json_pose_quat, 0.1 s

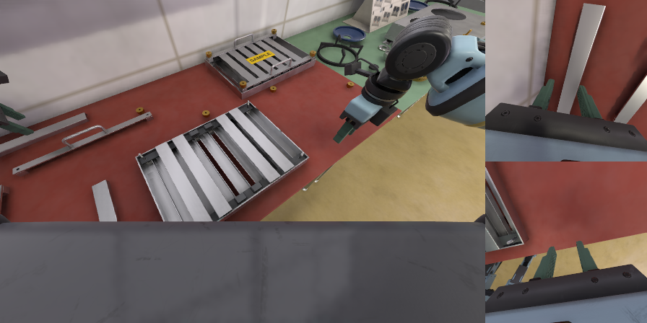R 473 -277 77, 0 1 -100, 58 -82 -1, 40. L 526 654 61, 29 20 -94, -76 -55 -35, 46. Base. Head 0 60. Camera 189 0 419, 50 0 -87, 0 -100 0
{"right": {"position": [0.473, -0.277, 0.077], "rotation": [0.004, -0.953, -0.303, 0.000], "gripper": 0.040}, "left": {"position": [0.526, 0.654, 0.061], "rotation": [0.157, -0.877, 0.446, -0.083], "gripper": 0.046}, "base": [0.000, 0.000, 0.000], "head": [-0.001, 1.048]}

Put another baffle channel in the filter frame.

{"left": {"position": [0.525, 0.655, 0.048], "rotation": [0.139, -0.880, 0.448, -0.068]}, "head": [-0.002, 1.046]}
